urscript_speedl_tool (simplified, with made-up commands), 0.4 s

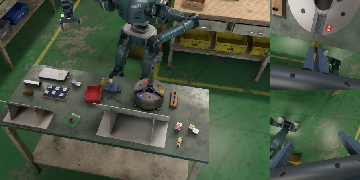R -477 1121 1594, 0 100 -1, -99 0 -13, 110. L 125 1135 1197, 1 100 0, -98 1 19, 7. Base. Camera 1326, 1 75 66, 100 -1 0

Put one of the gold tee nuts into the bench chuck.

right: speedl(in_tool([0.000, 0.000, 0.000, 0.00, 0.00, 0.00]), a=5)
right: rq_move(0)
left: speedl(in_tool([-0.009, -0.003, 0.060, -0.01, -0.01, 0.00]), a=5)
left: rq_move(255)
set_base([0.000, 0.000, 0.000])
